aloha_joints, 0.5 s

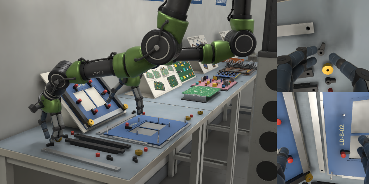R joints -31 -9 95 -34 -46 -134, 468 -58 84, 19 -1 -98, -98 0 -19, 126, tips 0 -74 146, 12 72 147, -12 73 147. L joints 8 11 67 21 -41 148, 582 262 29, 0 0 -100, 97 -24 0, 21, tips 0 20 146, 12 -18 147, -12 -18 147. Torso joints 788. Base. Camera -227 1228 468, 43 -88 -22, -89 -45 3
[0.132, 0.192, 1.161, 0.359, -0.720, 2.576, 0.17, 0.000, 0.020, 0.146, 0.012, -0.018, 0.147, -0.012, -0.018, 0.147, -0.537, -0.153, 1.666, -0.595, -0.797, -2.343, 1.00, 0.000, -0.074, 0.146, 0.012, 0.072, 0.147, -0.012, 0.073, 0.147, 0.788, 0.000, 0.000, 0.000]

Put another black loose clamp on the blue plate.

[0.131, 0.202, 1.111, 0.376, -0.681, 2.555, 0.17, 0.000, 0.020, 0.146, 0.012, -0.019, 0.147, -0.012, -0.018, 0.147, -0.537, -0.153, 1.666, -0.595, -0.797, -2.343, 1.00, 0.000, -0.075, 0.146, 0.012, 0.074, 0.147, -0.012, 0.074, 0.147, 0.788, 0.000, 0.000, 0.000]
